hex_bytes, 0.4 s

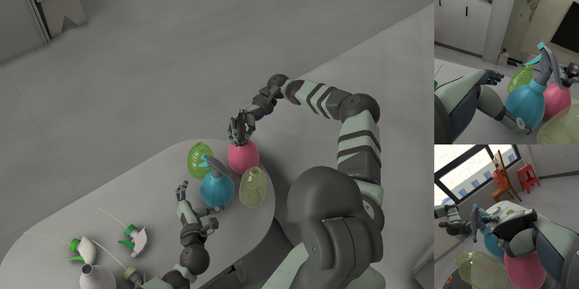R 72 1061 687, -9 22 -97, -98 17 13, 1, tips 15 32 102, 19 41 104, 5 50 103, -8 37 47. L -27 1105 547, 53 37 76, 82 0 -57, 81, tips 13 20 98, 18 -98 99, 4 -99 100, -10 -99 97. Camera 1624, 1 84 54, 100 -1 0

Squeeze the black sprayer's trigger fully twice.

7EF7B77FB800800800F6E80777F82181184E81280984D80C800800800800800801800800800000800800800800800800800800800800800800
